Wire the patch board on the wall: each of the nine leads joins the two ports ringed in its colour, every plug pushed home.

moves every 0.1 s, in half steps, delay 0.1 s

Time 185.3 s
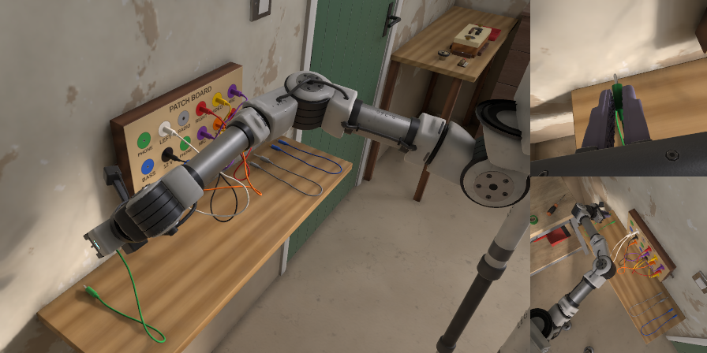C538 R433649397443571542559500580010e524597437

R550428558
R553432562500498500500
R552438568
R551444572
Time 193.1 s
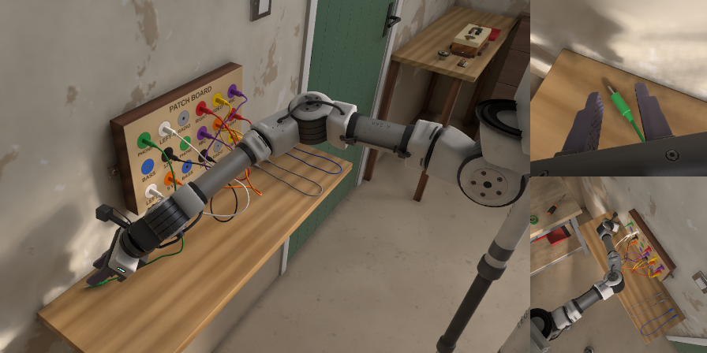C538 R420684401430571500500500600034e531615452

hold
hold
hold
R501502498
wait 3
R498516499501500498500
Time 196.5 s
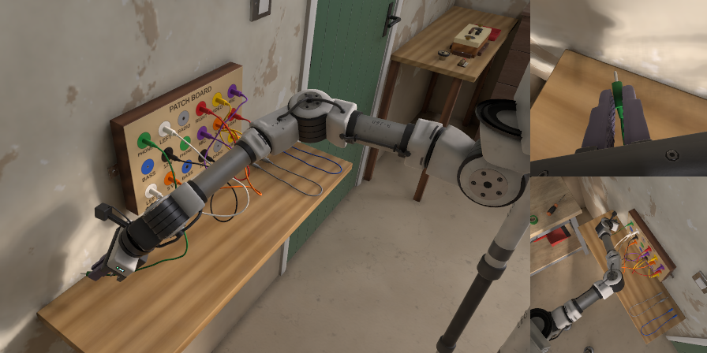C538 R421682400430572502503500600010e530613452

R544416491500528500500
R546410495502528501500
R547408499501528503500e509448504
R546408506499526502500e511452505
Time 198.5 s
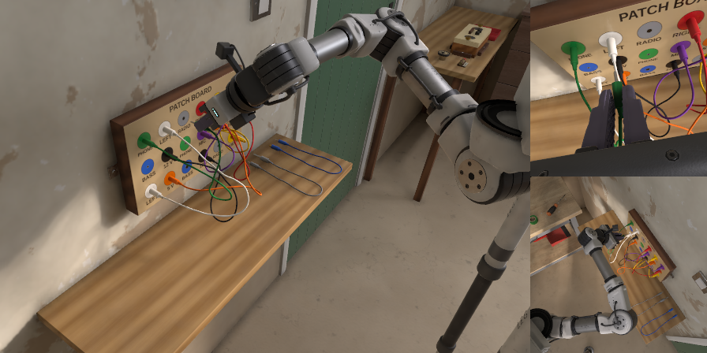C538 R476613438442571540557500582010e570580481

R501582555
R480584548
R467580542
R462560531e485540504
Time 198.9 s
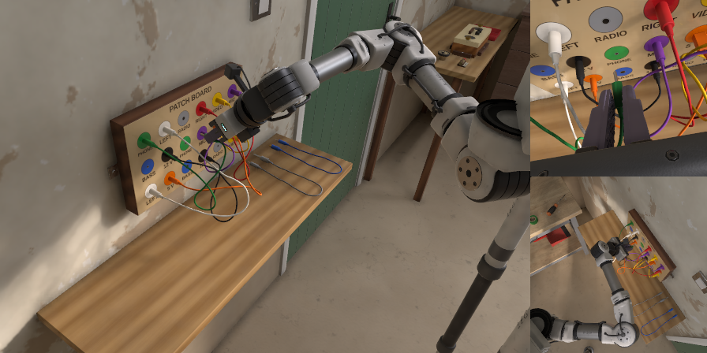C538 R477630451442571541558500582010e578589488

R464538521
R480518511
hold
hold
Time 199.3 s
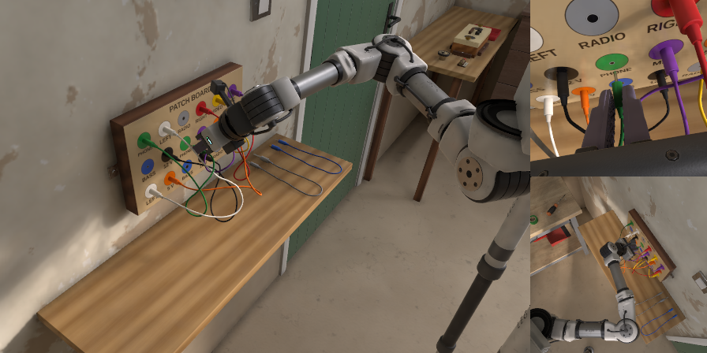C538 R470640456442571541558500582010e575595488

hold
hold
R497500501
R492498503
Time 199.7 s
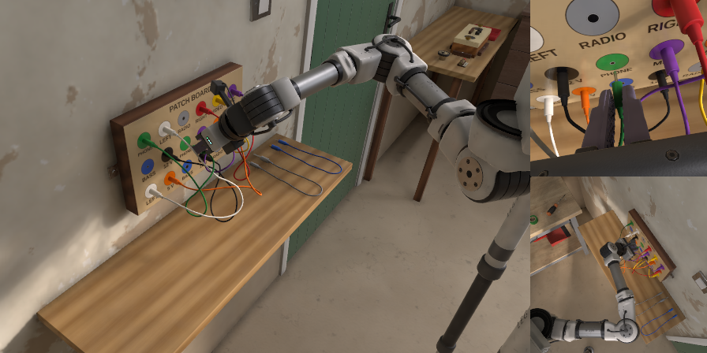C538 R470639456442571541558500582010e575595488

R491500505
R490500507
R490500507
R490500507
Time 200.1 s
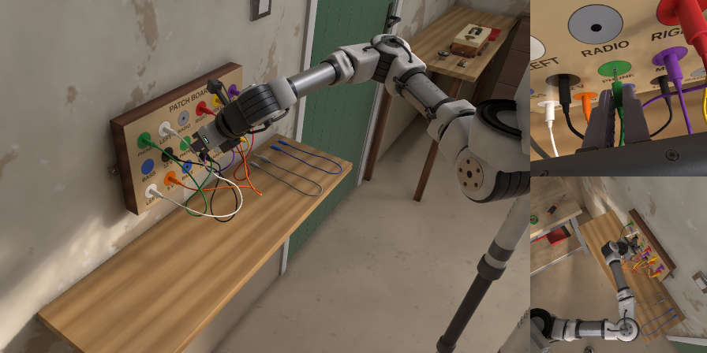C538 R468639457442571541558500582010e574595488

R490500507
R490498507
R490498508501498503500
R487500509
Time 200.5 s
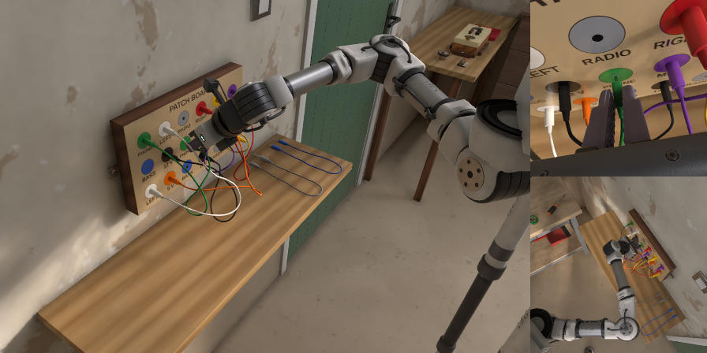C538 R466639458442571540558500582010e573595487

R487498509
R484498510
R483500512
R483500512
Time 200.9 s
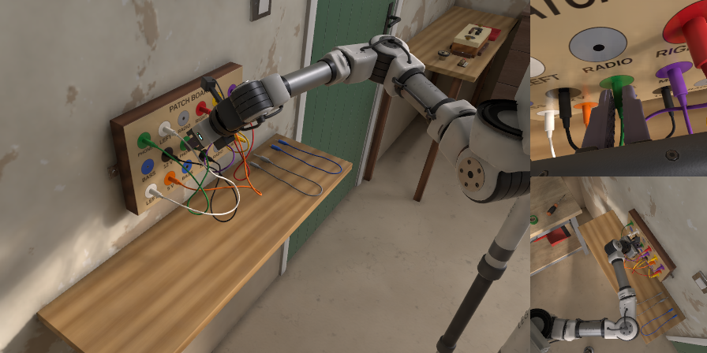C538 R465639459442571540557500582010e573595487

R481500513
R476500518
R497504501500500500500
R497502501501500503500
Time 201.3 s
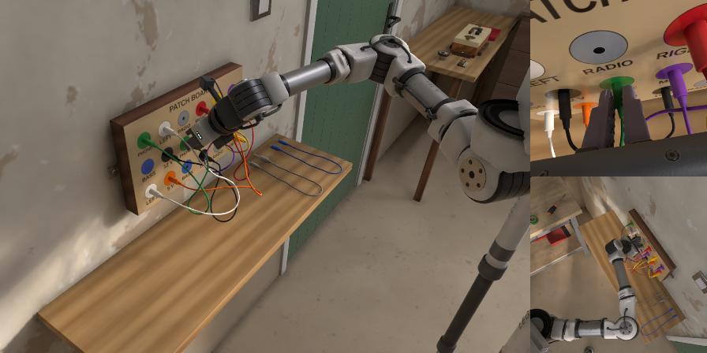C538 R465639460443572539557500582010e573595487

hold
hold
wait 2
R500502500500500500500
hold
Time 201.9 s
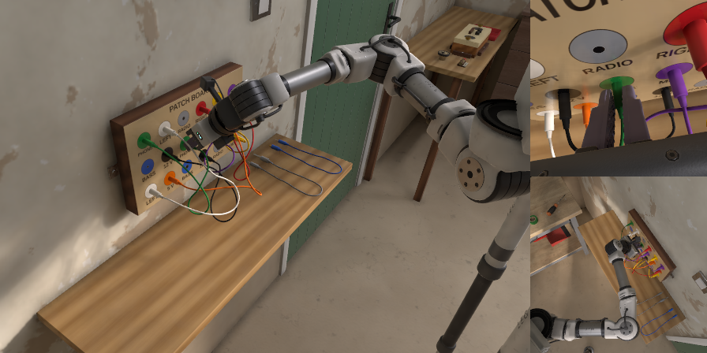C538 R465639460443572540557500582010e573595487

hold
hold
R500502500500500500516
hold
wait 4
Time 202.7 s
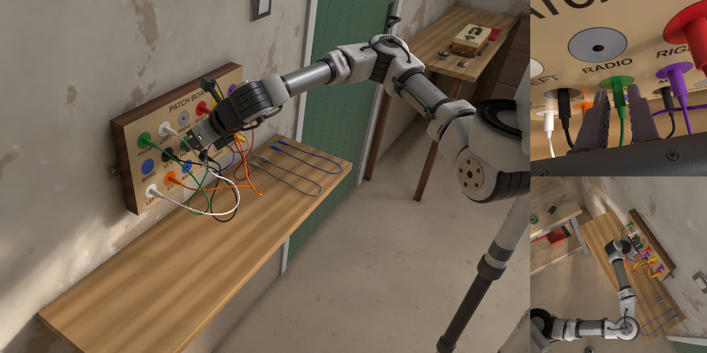C538 R465640460442571540557500582025e573595487

R500496500
R512480492501500503500
R529460485503502503500
R548442482
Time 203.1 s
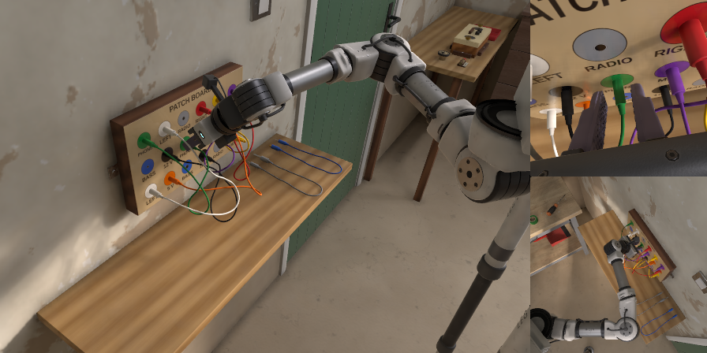C538 R466637458442571540557500582026e574594487

R559430481500500500500
R570430492497500497500
R574432507e566472510
R579442525497500497500e579486514
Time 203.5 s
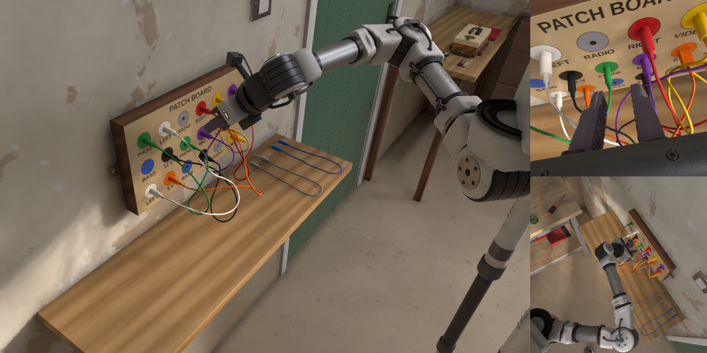C538 R480622456442571540557500582026e583585488

R580456541497500497500e592496516
R580472556497500497500e600506513
R578486565e605520511
R573502571499500497500e602532507
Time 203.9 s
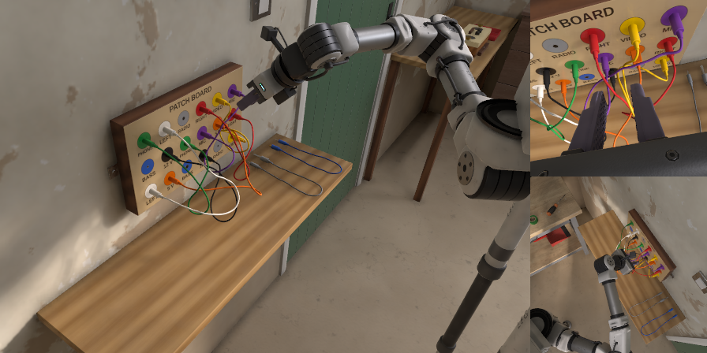C538 R498614466444573539557500582026e602584492

R570516574e598542503
R563534573
R556548570
R547560566
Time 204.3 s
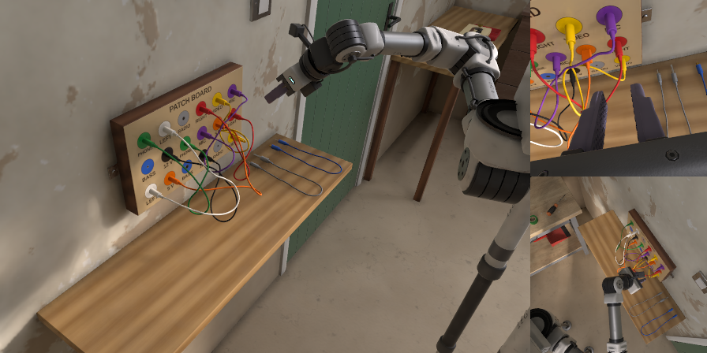C538 R512619482444573539557500582026e624593492

R540570562
R531580556500502500500
R523588550
R513592543502502501500
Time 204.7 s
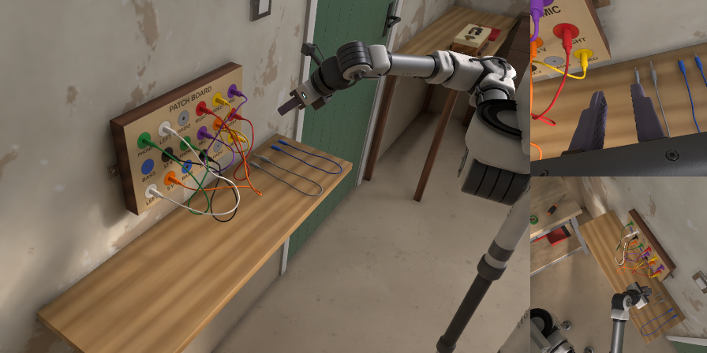C538 R520635495444573539558500582026e639606490

R507594538501502503500e522568490
R499596530503502503500e509574491
R491598524
R481598522501502503500
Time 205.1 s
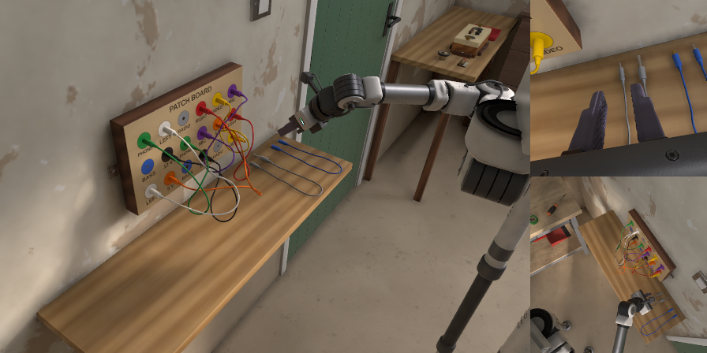C538 R521656503443571541559500581026e644620488

R475596521501502503500
R466592522504502502500e468562498
R456584524e458558501
R453566520501500503500
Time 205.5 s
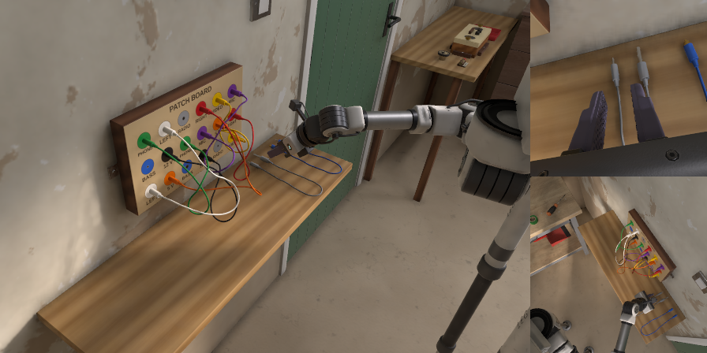C538 R514676508443570543560500580026e639633487

R459542518
R476520513
R491504505
hold
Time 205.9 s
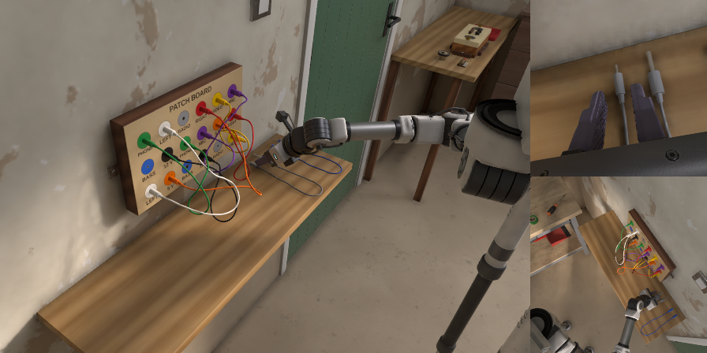C538 R507685511442569543560500580026e631640488

hold
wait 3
R501498503
hold
hold
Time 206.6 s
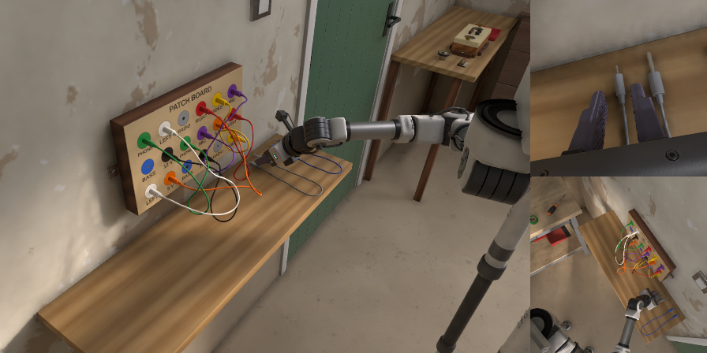C538 R507684511442569543560500580026e631639488

hold
R488516508498500495500
R478530514497502492500
R478532514496502494500
R487524509
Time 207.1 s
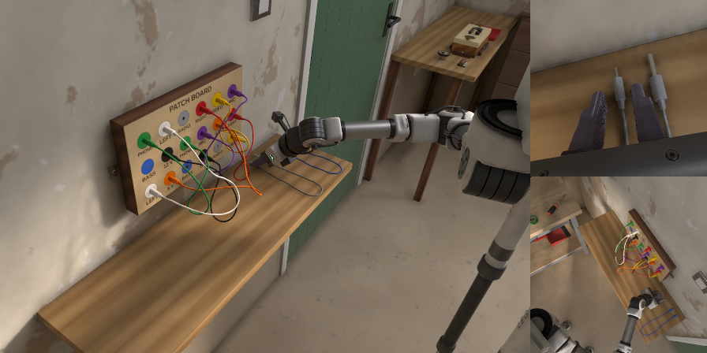C538 R504687513445572542560499580026e627639489

R497512503
R500504500
hold
hold
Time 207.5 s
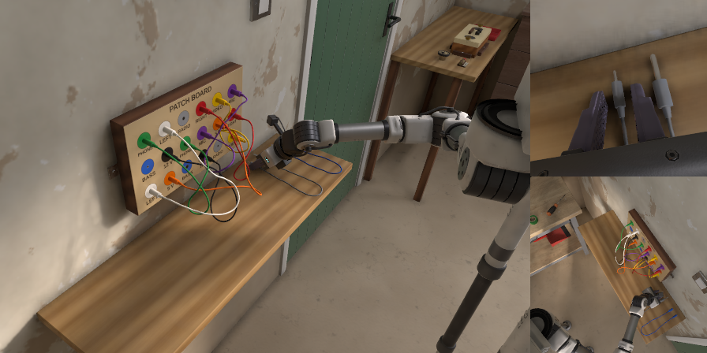C538 R503691514445573542561500580026e625640489

R500502500500500500474
hold
hold
hold
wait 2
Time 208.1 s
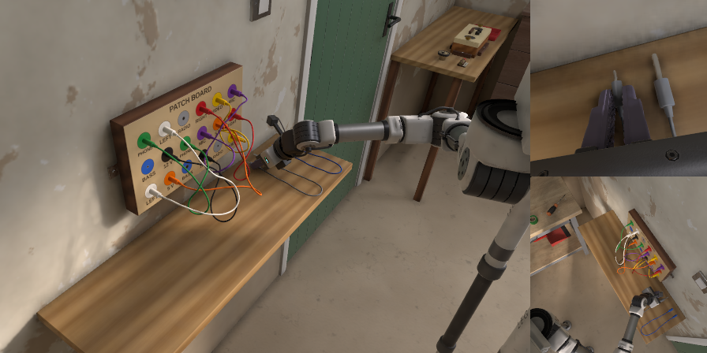C538 R503691514445573542561500580010e625640489

R502496501
R503486499
R507476494
R513470491
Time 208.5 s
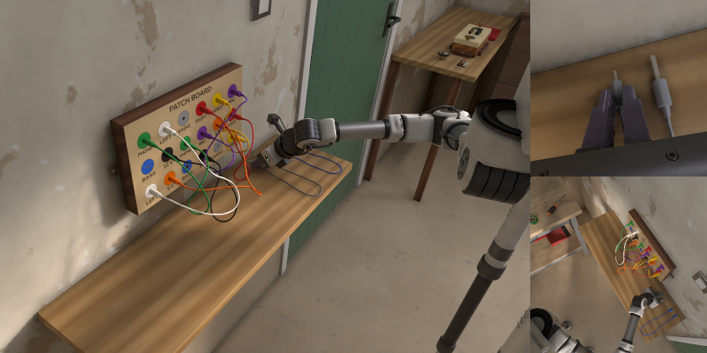C538 R503689514445573542561500580010e625639489

R516472490
R514480489
R510488492e510500498
hold
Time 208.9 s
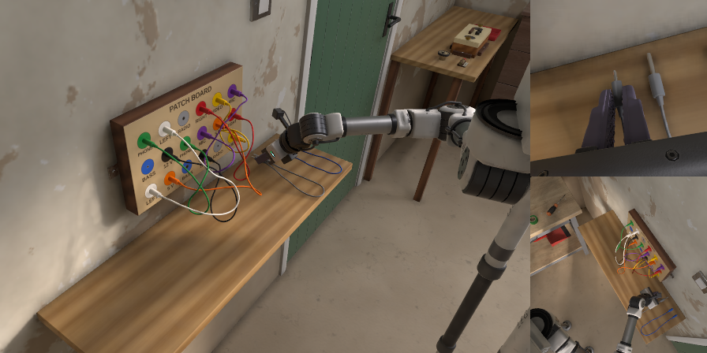C538 R506684511445573542561500580010e628636490

hold
hold
hold
R508490482500498500500
R518476462500496500500
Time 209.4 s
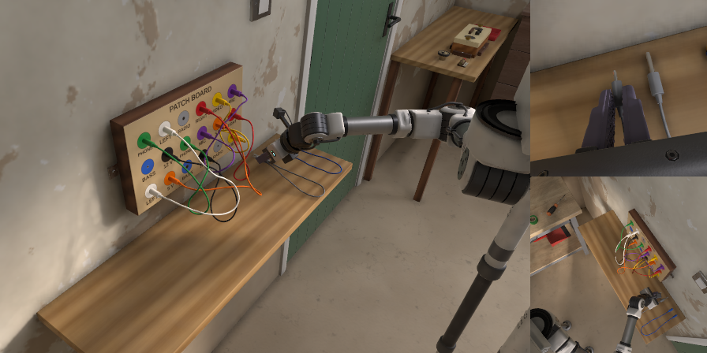C538 R507683511445573542560500580010e629637489

R521466446500496500500
R519460434500496500500
R507456426e504494502
R494456427499498502500
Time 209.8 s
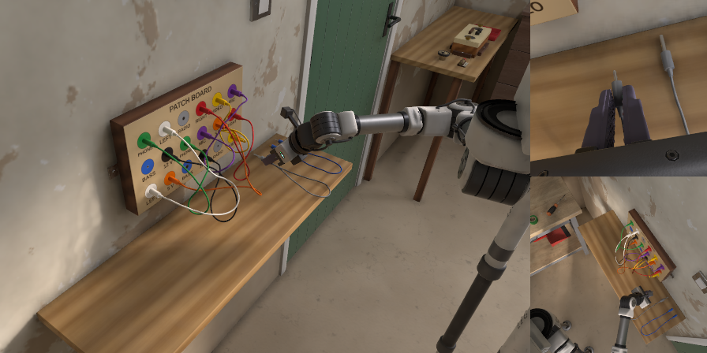C538 R511675498444572540558499582010e633634489

R480458429
R469458433502498501500
R453458445
R439458461
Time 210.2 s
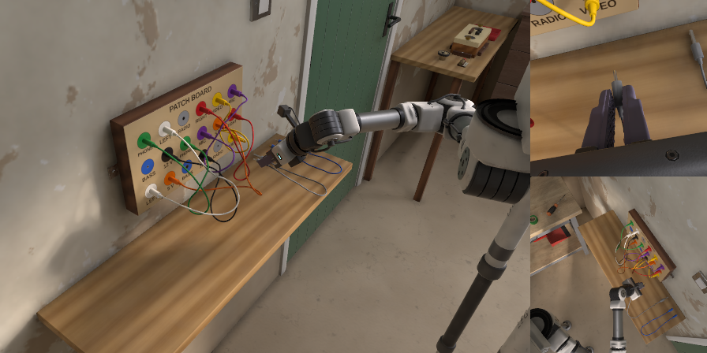C538 R506666483443572540557500582010e626632491

R429462483501500503500e416488510
R427466502e425488505
R435474508e439488503
R452480504
